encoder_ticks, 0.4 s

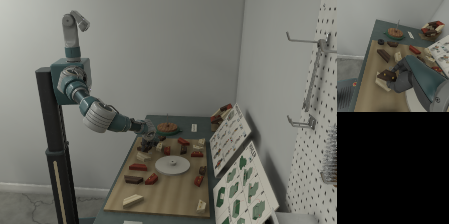R joints 70 62 -104 109 107 -30 -23, 401 -111 941, -30 21 -93, 57 82 0, 14, tips 15 27 124, 15 66 125, 7 44 63, -10 41 57, -22 41 52. Torso joints 834. Base. Camera 384 -1455 1648, 10 93 -35, 99 -11 0
2841,2755,860,3284,3267,1702,1785,14,15,27,124,15,66,125,7,44,63,-10,41,57,-22,41,52,834,0,0,2048

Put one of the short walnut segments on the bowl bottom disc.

2801,2658,900,3341,2765,1741,2429,0,16,42,120,17,52,121,7,44,63,-10,42,57,-21,41,52,834,0,0,2048
